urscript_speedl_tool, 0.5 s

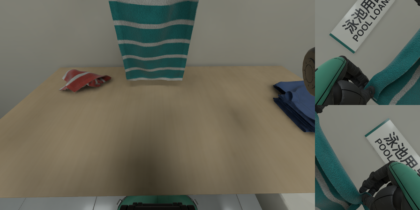R 97 -94 433, -1 77 64, -42 -59 69, 0, tips 14 45 122, 24 57 126, 3 61 127, -13 50 122, -27 52 109. L -134 -95 434, -1 77 64, -37 60 -71, 0, tips 20 -48 120, 15 -62 126, 3 -55 124, -12 -51 122, -28 -53 109. Base. Head 0 35. Camera 1196, 0 75 66, 100 0 0

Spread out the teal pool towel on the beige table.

speedl(in_tool([-0.007, 0.009, 0.013, 0.00, 0.00, 0.00]), a=5) # right
rq_move(255) # right
set_thumb([0.000, 0.000, 0.000]) # right
set_index([0.000, 0.000, 0.000]) # right
set_middle([0.000, 0.000, 0.000]) # right
set_ring([0.000, 0.000, 0.000]) # right
set_little([0.000, 0.000, 0.000]) # right
speedl(in_tool([-0.002, -0.011, 0.013, 0.00, 0.00, 0.00]), a=5) # left
rq_move(255) # left
set_thumb([0.000, 0.000, 0.000]) # left
set_index([0.000, 0.000, 0.000]) # left
set_middle([0.000, 0.000, 0.000]) # left
set_ring([0.000, 0.000, 0.000]) # left
set_little([0.000, 0.000, 0.000]) # left
set_base([0.000, -0.002, -0.001])
set_head([0.00, 0.00])
